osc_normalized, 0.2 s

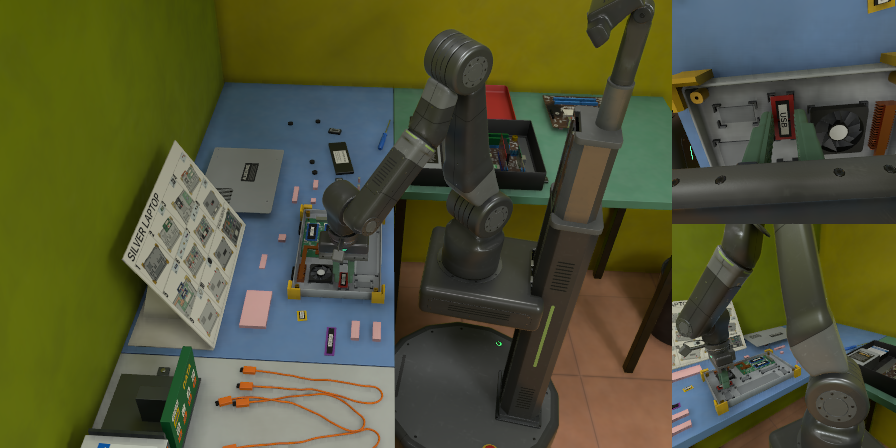R 344 210 30, 0 0 -100, 98 17 0, 20. Base. Camera 95 1314 1151, 18 -74 -65, -97 -24 0

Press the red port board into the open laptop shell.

[-0.004, -0.003, -0.018, 0.000, 0.000, 0.000, 1.00, 0.000, 0.000, 0.000]
